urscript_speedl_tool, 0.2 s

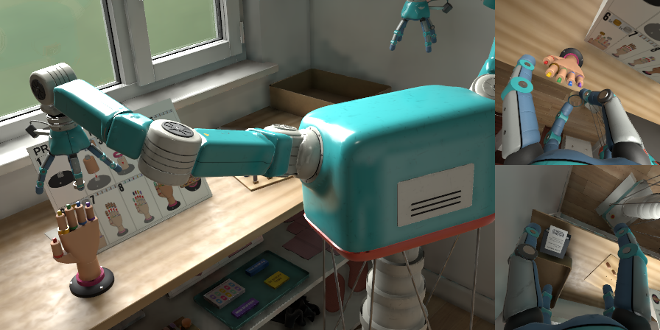R 468 469 1642, 0 100 0, -94 0 -35, 126, tips 0 -73 123, 72 0 123, 0 72 123, -72 0 123. L -392 539 1020, 1 100 1, -41 -1 91, 18, tips 0 12 123, 78 0 120, 0 -19 124, -85 0 117. Base. Camera 797, -3 46 89, 100 7 0

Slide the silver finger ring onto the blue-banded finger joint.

speedl(in_tool([0.000, 0.000, 0.000, 0.00, 0.00, 0.00]), a=5) # right
rq_move(0) # right
set_thumb([0.000, 0.000, 0.000]) # right
set_index([0.000, 0.000, 0.000]) # right
set_middle([0.000, 0.000, 0.000]) # right
set_ring([0.000, 0.000, 0.000]) # right
speedl(in_tool([0.038, -0.020, 0.073, 0.02, 0.00, 0.01]), a=5) # left
rq_move(248) # left
set_thumb([0.000, 0.000, 0.000]) # left
set_index([0.000, 0.000, 0.000]) # left
set_middle([0.000, 0.000, 0.000]) # left
set_ring([0.000, 0.000, 0.000]) # left
set_base([0.000, 0.000, 0.00])
